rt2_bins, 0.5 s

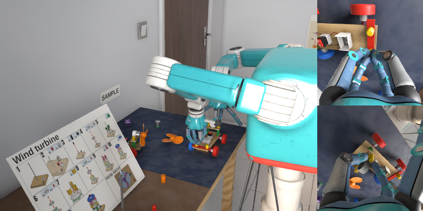R 302 -156 96, -2 0 -100, 3 100 0, 15, tips 0 -15 123, 95 0 109, 0 14 122, -95 0 110. L 349 -21 63, 0 -16 -99, -68 72 -12, 5, tips 0 8 124, 10 0 125, 0 -10 124, -9 0 124. Base. Camera -31 1108 689, 41 -84 -37, -90 -43 -1

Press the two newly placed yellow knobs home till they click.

0 128 128 121 128 128 128 212 128 129 128 128 128 128 128 128 128 128 128 128 128 128 124 128 128 128 213 128 133 127 133 128 127 128 124 128 123 128 127 128 128 128
